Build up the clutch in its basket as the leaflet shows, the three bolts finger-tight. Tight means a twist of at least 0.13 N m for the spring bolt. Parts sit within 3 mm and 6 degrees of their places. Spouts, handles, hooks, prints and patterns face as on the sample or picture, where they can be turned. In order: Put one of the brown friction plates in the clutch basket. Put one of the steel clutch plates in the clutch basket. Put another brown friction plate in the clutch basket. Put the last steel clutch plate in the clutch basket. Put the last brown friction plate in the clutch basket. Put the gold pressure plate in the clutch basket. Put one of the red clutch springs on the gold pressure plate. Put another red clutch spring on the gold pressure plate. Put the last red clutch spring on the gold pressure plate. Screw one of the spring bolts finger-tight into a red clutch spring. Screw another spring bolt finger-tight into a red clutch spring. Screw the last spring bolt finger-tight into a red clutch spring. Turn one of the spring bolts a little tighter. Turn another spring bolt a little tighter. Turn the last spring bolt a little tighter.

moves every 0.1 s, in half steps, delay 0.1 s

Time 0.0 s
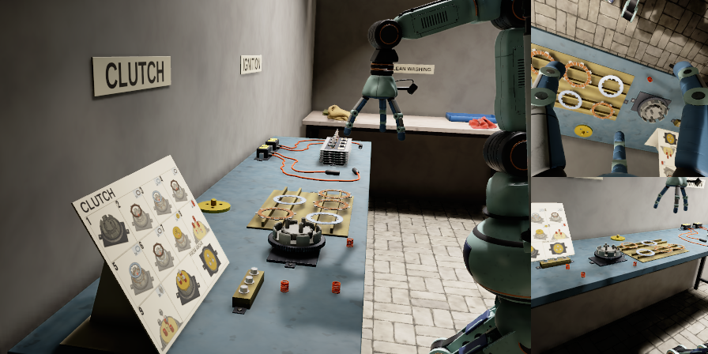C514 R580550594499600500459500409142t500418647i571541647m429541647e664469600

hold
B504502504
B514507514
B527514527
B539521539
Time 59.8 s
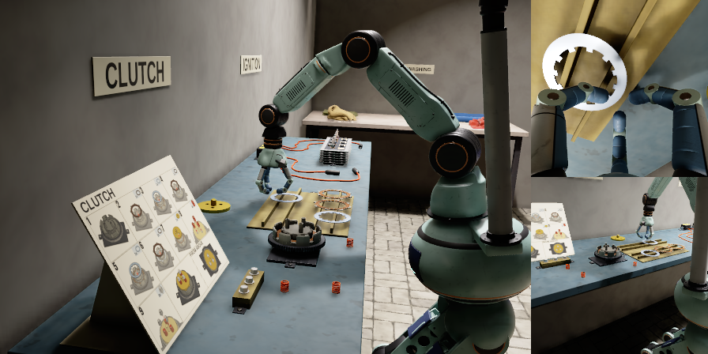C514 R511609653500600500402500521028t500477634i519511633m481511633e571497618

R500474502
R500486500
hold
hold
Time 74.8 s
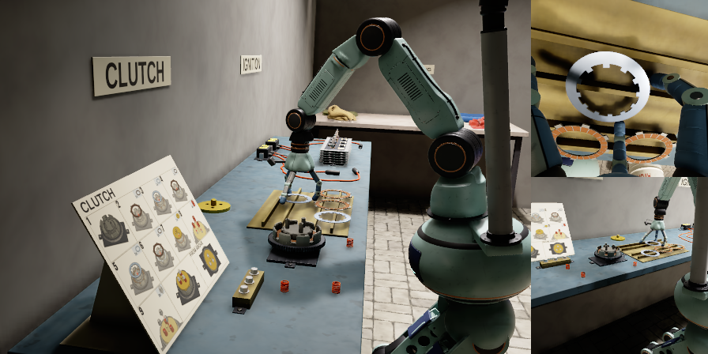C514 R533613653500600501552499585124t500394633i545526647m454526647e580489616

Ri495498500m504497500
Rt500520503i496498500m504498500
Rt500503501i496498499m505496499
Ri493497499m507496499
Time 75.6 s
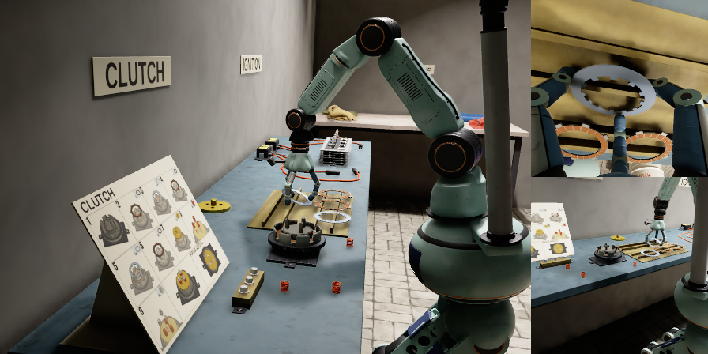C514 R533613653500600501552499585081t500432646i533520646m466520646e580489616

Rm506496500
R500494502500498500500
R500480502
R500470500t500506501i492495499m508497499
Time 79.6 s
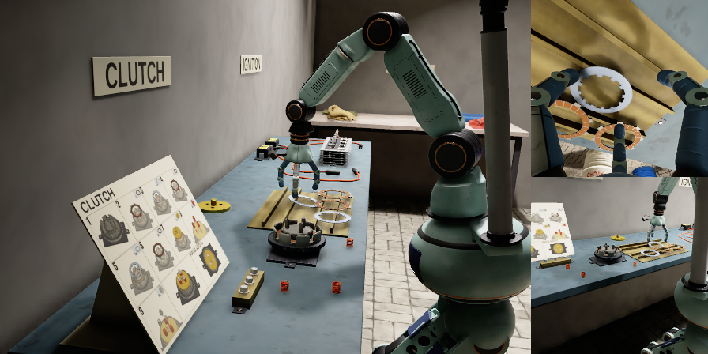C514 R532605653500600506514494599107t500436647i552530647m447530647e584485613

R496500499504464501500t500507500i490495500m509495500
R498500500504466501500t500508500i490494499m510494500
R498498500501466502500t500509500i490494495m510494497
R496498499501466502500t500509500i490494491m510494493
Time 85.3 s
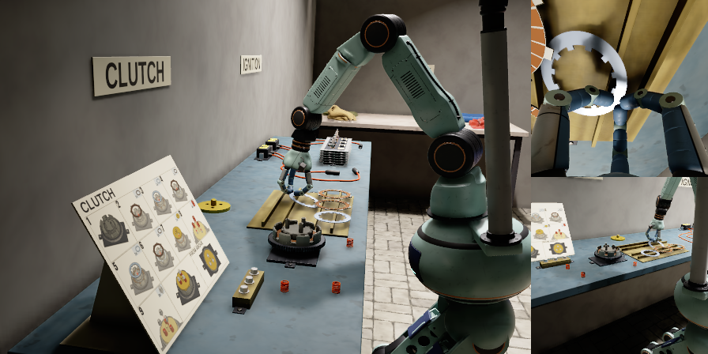C514 R527611652486599502409486540006t500484633i507506633m493505633e582487615

R500502492497482487500
R500502492499482487500
R500500492501482488500
R499500494500486490500
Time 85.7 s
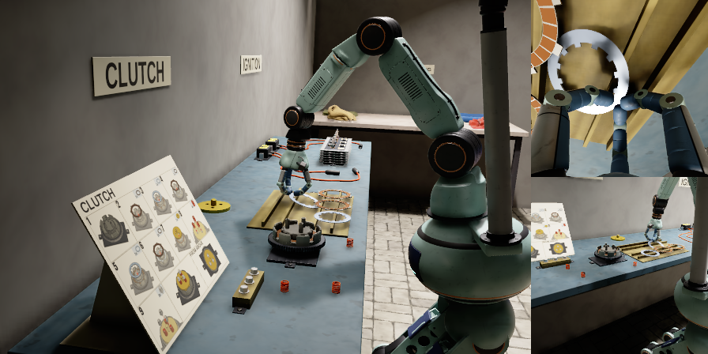C514 R527611651494600500405494530006t500484633i506506633m493505633e580488615

R499502494500490492500
R503502497499494496500t500502499i496495497m505497497
hold
Rt500501500
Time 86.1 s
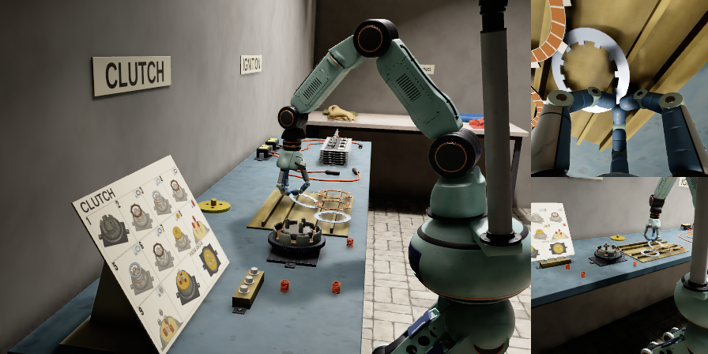C514 R526611650500600500402500522003t500487630i506505632m493504632e578490615

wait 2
Rt500501500i495495496
hold
R500502500m505497496
R491502502
R483502504i495496497
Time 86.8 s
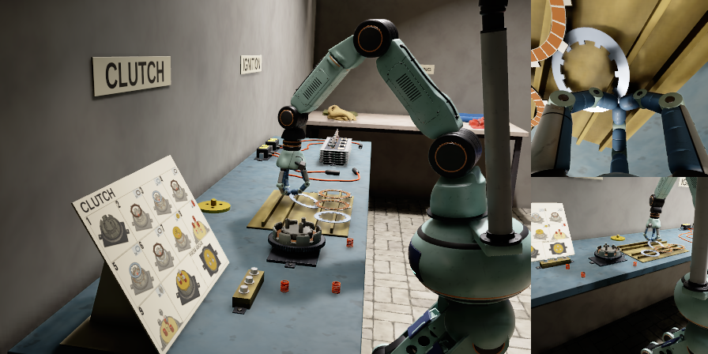C514 R526611650500600500402500522001t500489630i506505632m493503632e578490615

R476502507m505498497
R474502506
R472502506
R474502506m506499497
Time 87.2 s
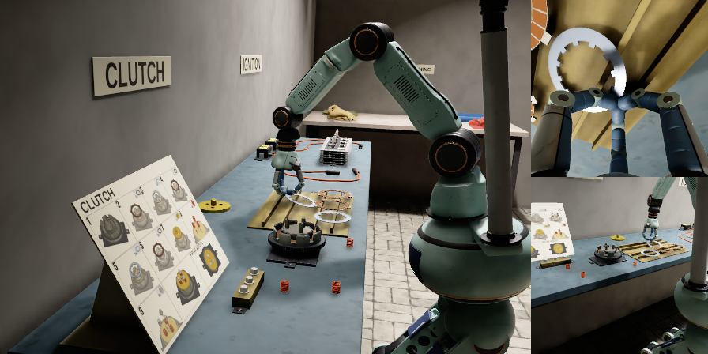C514 R521611651500600499402500522000t500489630i506503632m493502632e575492616

R474502506500498498500
R474502506
R474504506i495498497
R478508507
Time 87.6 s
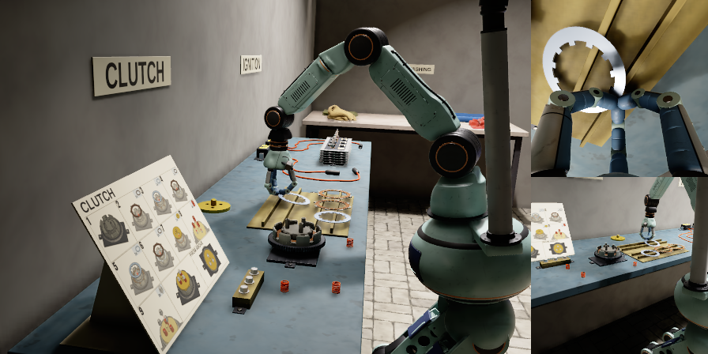C514 R516612652501600500402501521000t500489630i506503632m494502633e572496617

R485514505t500501500
R493516503
Rt500503502i498500500m503501500
R500502500
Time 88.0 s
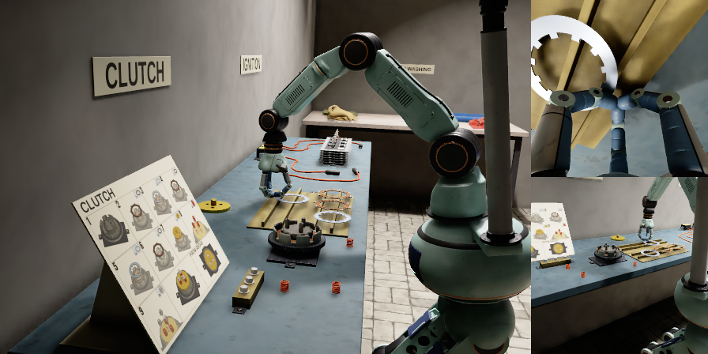C514 R512614653501600500402501521000t500489630i506502632m494502633e569499619

Rt500503502m503500500
Rt500504501
Rt500492501i508504499m493505498
Rt500484502i512507499m488507498
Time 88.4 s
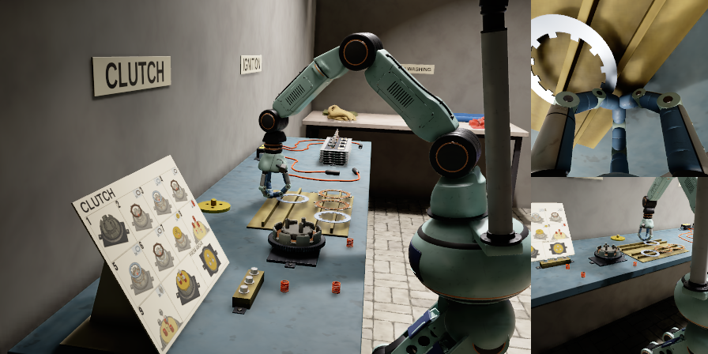C514 R512614653501600500402501521000t500492632i506504634m493503635e569499619

Rt500481502i511506499
Rt500484501
hold
hold
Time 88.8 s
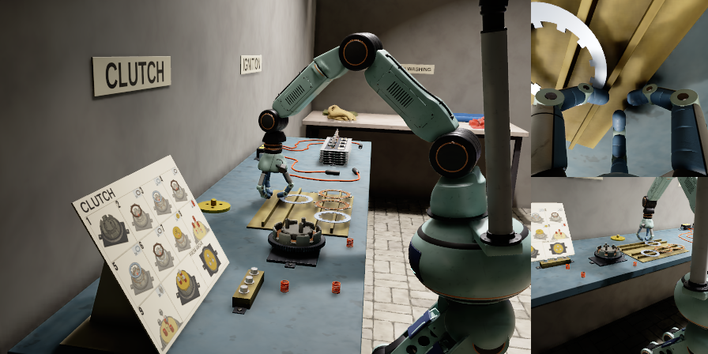C514 R512614653501600500402501521028t500474631i518510633m482510632e569499619

hold
Rt500499502
Rt500500502
Rt500502503
Rt500503502
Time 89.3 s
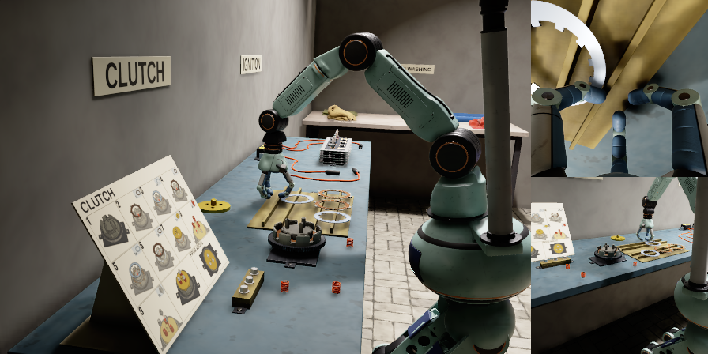C514 R512614653501600500402501521029t500474632i518510633m482510633e569499619

Rt500503502
Rt500503502
Rt500503502
R498502500
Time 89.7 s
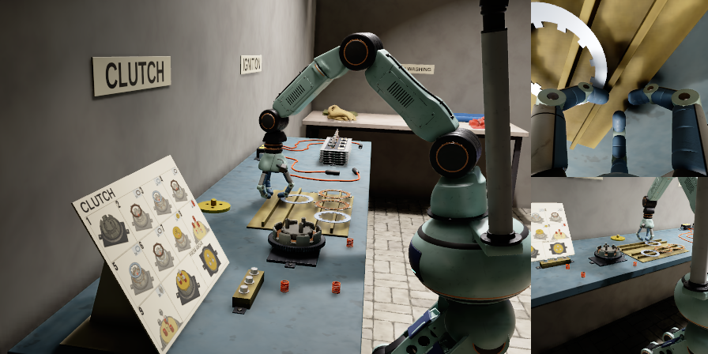C514 R512614653501600500402501521027t500477633i518510633m482510633e569499619

R498494500t500502502
R498482501t500501501
R500468502t500501499
R500460500t500500498
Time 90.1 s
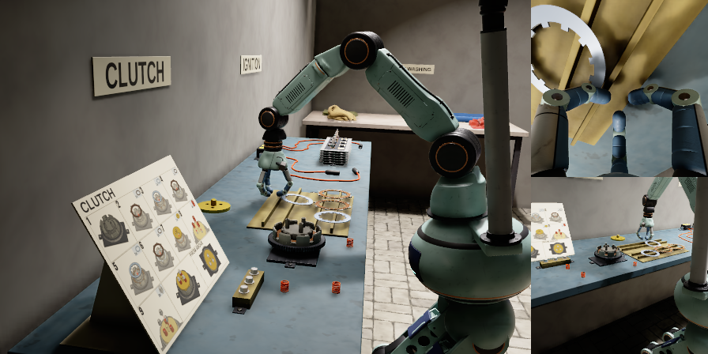C514 R512611653501600500402501521025t500479634i518510633m482510633e570498618

R500466500
R500474500
R500488500
hold
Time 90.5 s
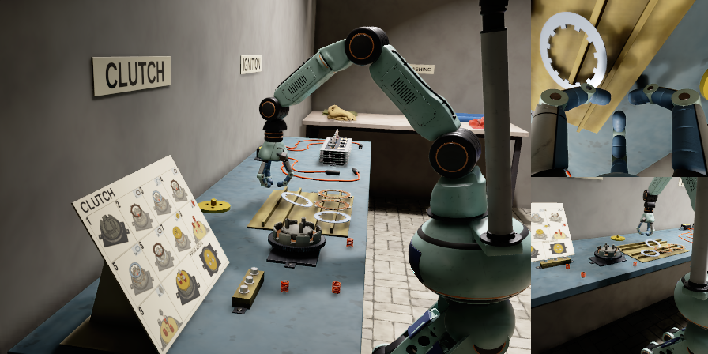C514 R512604653501600500402501521025t500479633i518510633m482510633e573495617

hold
R515502495501500502500
R532502493
R536502494
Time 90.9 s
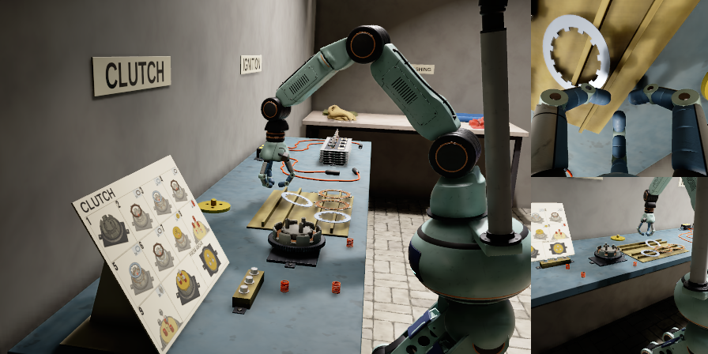C514 R514605653500600500402500521026t500479633i518510633m482510633e574494616

R528502494500502502500
R515502495
hold
hold
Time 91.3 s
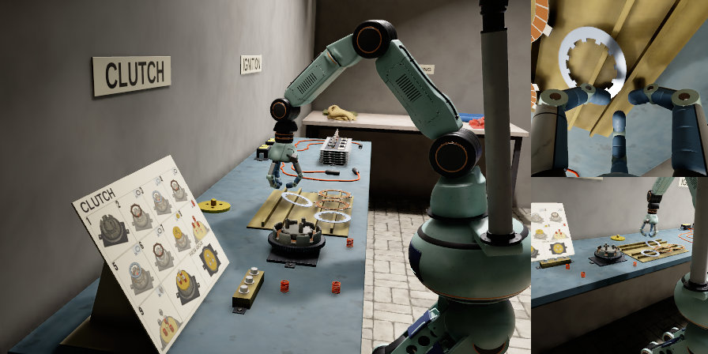C514 R519605652498600500402498522026t500479633i518510633m482510633e577490615

hold
R500490500
R500478500
R498476500
R500482500
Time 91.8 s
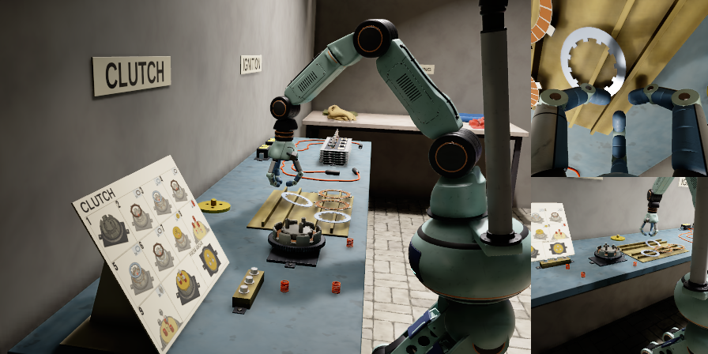C514 R519603652499600500402499522026t500479633i518510633m482510633e578489614

hold
hold
hold
R504504499502504509500t500501500i499500500m501500500
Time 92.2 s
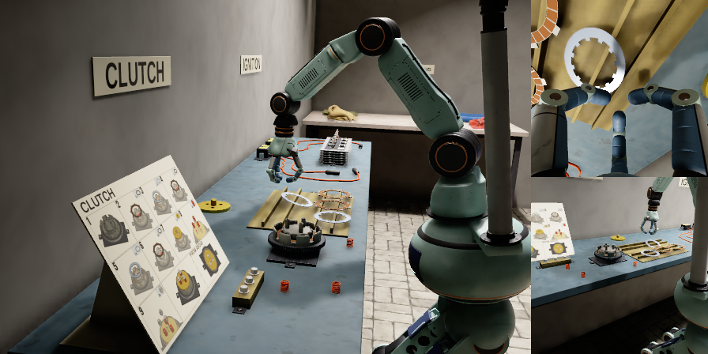C514 R519601652499600500402499522026t500479633i518510633m482510633e579489614

R509506498504508519500
R511506496503510523500
R511508496503510523500
R509508498505510522500
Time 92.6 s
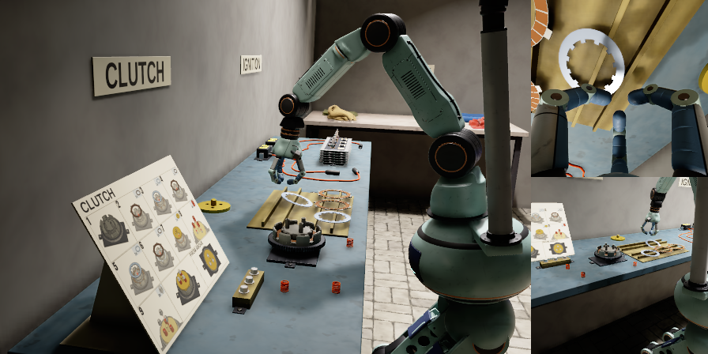C514 R520602651487599502404487526024t500480632i517510633m482510632e583486612

R509508498504508517500
R508506500503506515500
R506504499502504511500
hold
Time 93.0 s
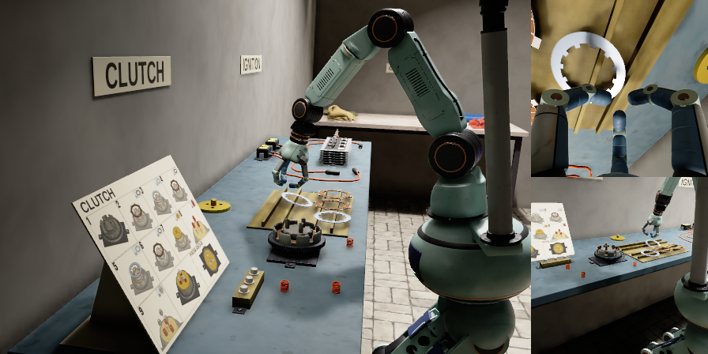C514 R522603651474596506409473531024t500480632i517510633m482510632e587483611

hold
hold
R496514501500502500500
R491528502
